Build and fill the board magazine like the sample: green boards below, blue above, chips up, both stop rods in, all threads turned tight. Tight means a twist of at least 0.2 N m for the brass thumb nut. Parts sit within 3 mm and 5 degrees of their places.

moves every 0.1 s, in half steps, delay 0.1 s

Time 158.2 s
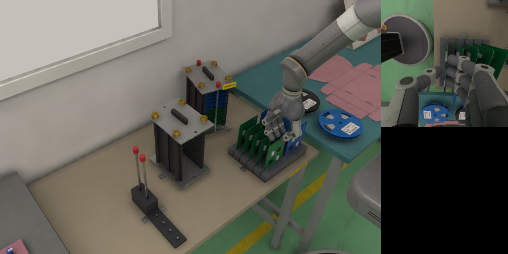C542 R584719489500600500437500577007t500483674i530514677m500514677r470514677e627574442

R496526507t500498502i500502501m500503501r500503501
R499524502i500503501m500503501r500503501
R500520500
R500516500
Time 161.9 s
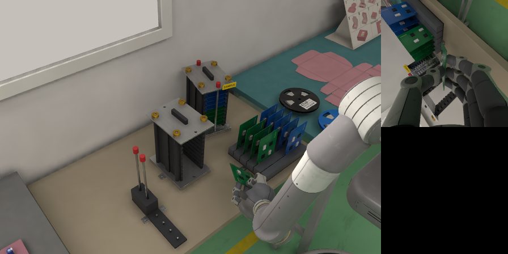C542 R551737442489548587457577452000t500490675i530509677m500509677r470509677e589607382

R467546501537442476500
R465548508537442476500
R467548513537444476500
R469548514539446477500
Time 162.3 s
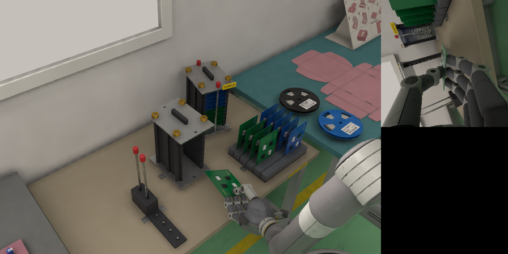C542 R542747442457529586493594465000t500490675i530509677m500509677r470509677e587629364

R471540518531456483500
R475526523519472488500
R481512524508486493500
R488504521t500519490i500488495r500489495
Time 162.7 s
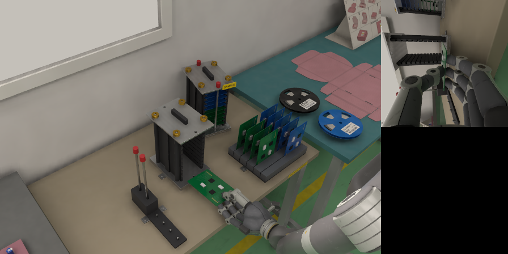C542 R535754445437519576512598485000t500490675i530509677m500509677r470509677e589650353

R493502512
hold
hold
hold
hold
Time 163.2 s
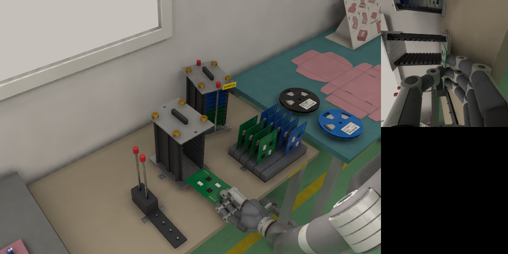C542 R534755447437519575512598486000t500490675i530509677m500509677r470509677e588653354

R499496506
R497494510499500497500
R496496511
R494498510
